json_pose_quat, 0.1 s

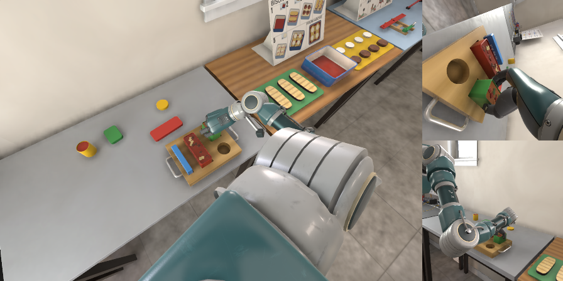R 367 -318 71, 51 -6 -86, 17 99 3, 45, tips 16 16 124, 24 76 125, 6 76 125, -10 43 56, -22 42 51. Base. Camera 96 -50 688, 33 -33 -88, -70 -71 0
{"arm": {"position": [0.367, -0.318, 0.071], "rotation": [0.265, 0.086, 0.960, -0.010], "gripper": 0.045, "thumb": [0.016, 0.016, 0.124], "index": [0.024, 0.076, 0.125], "middle": [0.006, 0.076, 0.125], "ring": [-0.010, 0.043, 0.056], "little": [-0.022, 0.042, 0.051]}, "base": [0.000, 0.000, 0.000]}

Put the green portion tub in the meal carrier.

{"arm": {"position": [0.369, -0.317, 0.067], "rotation": [0.251, 0.083, 0.964, -0.020], "gripper": 0.030, "thumb": [0.017, 0.043, 0.118], "index": [0.023, 0.062, 0.123], "middle": [0.006, 0.063, 0.121], "ring": [-0.011, 0.042, 0.056], "little": [-0.021, 0.042, 0.051]}}
